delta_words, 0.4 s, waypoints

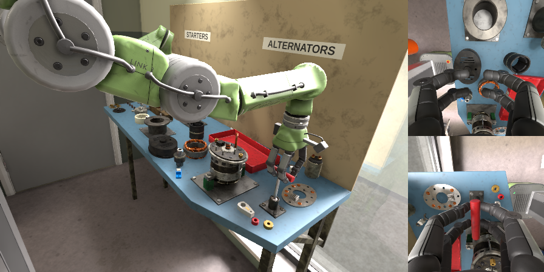R 236 365 537, 1 100 1, -81 1 -59, 12, tips 18 -15 145, 18 14 146, -18 13 146, -18 -15 146. L -153 309 943, 0 100 0, 82 0 58, 22, tips 18 19 131, 18 -19 130, -18 -18 130, -18 18 130. Base. Camera 500, 2 43 90, 100 -4 0

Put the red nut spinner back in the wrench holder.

R left 1 down 1 near 1 tipaway 0 open 5t500498500i500502500m500502500r500498500 L right 68 down 12 near 73 cw 1 close 1t500500500i500500500m500501500r500499500 B500500500
